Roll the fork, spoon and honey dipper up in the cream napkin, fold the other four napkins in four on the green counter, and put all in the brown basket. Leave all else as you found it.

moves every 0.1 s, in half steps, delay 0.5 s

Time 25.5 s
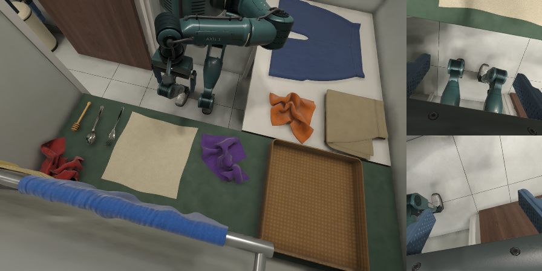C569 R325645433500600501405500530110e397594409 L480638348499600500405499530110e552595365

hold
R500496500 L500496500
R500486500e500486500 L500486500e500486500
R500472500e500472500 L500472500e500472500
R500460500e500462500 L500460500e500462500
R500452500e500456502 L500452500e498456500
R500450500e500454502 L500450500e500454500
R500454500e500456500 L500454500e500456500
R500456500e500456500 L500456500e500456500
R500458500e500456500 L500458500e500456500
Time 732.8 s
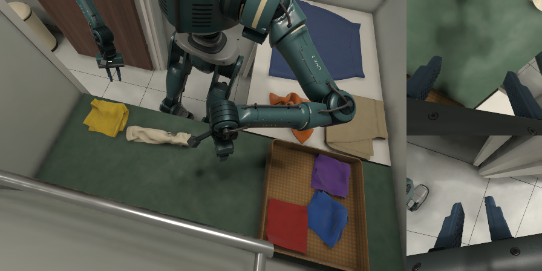C569 R396701399491595471406482472029e376593459 L513651298507600497488504599087e583608307

L468504518500512500500e468492488
L484502510
hold
hold
hold
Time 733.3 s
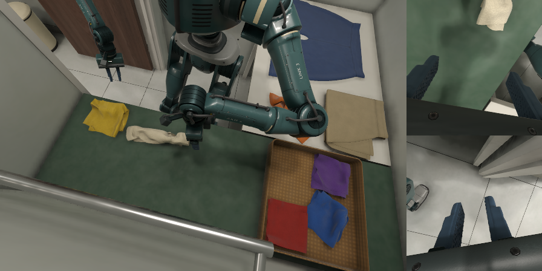C569 R396701399491595471406483472029e376593459 L497653308507600498510501600090e567609300

L478506504502500502500
L454514510
L432524515502500504500
L420530517
L418536517500502504500
L424538517500502506500
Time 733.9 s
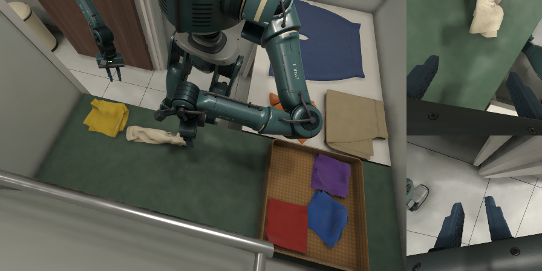C569 R396701399491595471406483472029e376593459 L494653309506600498512502599090e563609299

L434538515502500506500
L442538511502500504497
L452540508500500504500
L460544508500500504500
L466546506
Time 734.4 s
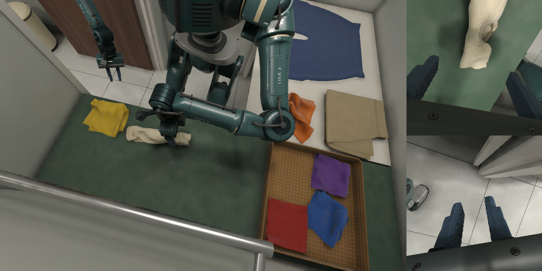C569 R396701399491595471406483472029e376593459 L474661313503600499513500599090e545615300

L472546504
L482546504
L492542502500500502497
L498532500
L500524500
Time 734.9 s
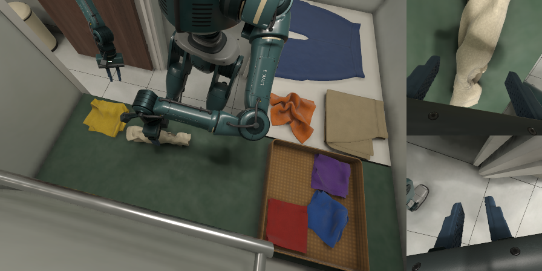C569 R396701399491595471406483472029e376593459 L461672316500600500513499599087e534620304

L500516500e498500500
L500512500
L500504498500500500500
L500502500
L500500500
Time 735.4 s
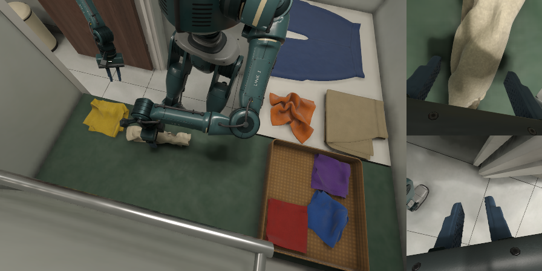C569 R396701399491595471406483472029e376593459 L457683316499600501513500599084e532624306

hold
L500500500500500500497
L500502500
L502506500498500498497
L502508500
L500506502500500500497
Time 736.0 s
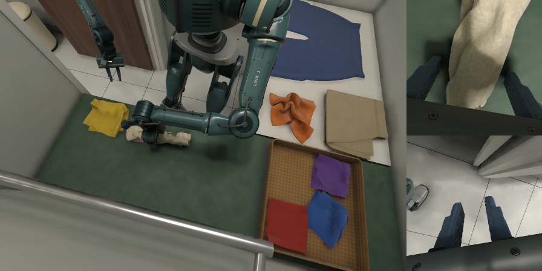C569 R396701399491595471406483472029e376593459 L457685316499600501513500599084e532624306

L500504502
hold
hold
L500500500500500500497
hold
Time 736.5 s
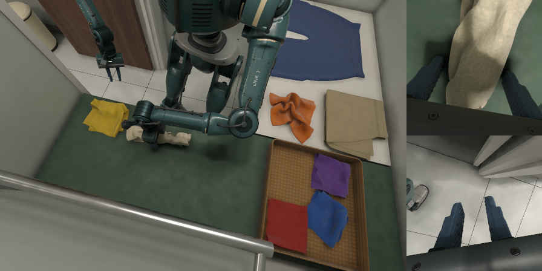C569 R396701399491595471406483472029e376593459 L457686316500600500513500599075e532625307

L500500500500500500497
hold
L500500500500500500497
hold
L500500500500500500497
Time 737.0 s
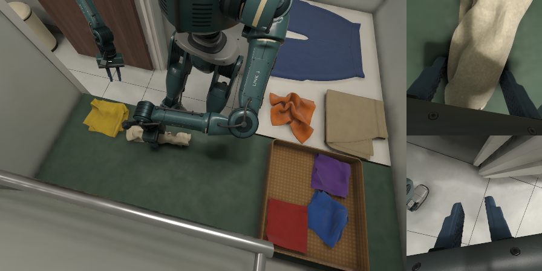C569 R396701399491595471406483472029e376593459 L457686316500600500513500599072e532625307

hold
L500500500500500500497
hold
L500500500500500500497
hold
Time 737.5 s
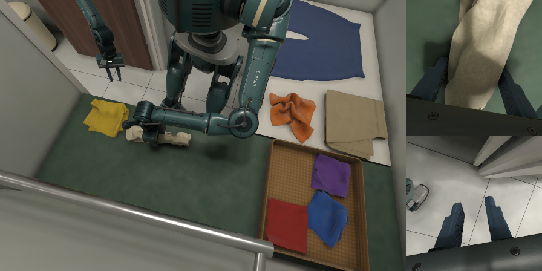C569 R396701399491595471406483472029e376593459 L457686316500600500513500599063e532625307

L500500500500500500497
hold
L500500500500500500497
hold
L500500500500500500497
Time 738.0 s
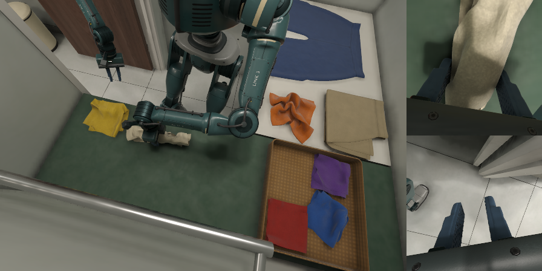C569 R396701399491595471406483472029e376593459 L457686316500600500513500599057e532625307

hold
L500500500500500500497
hold
L500500500500500500497
hold
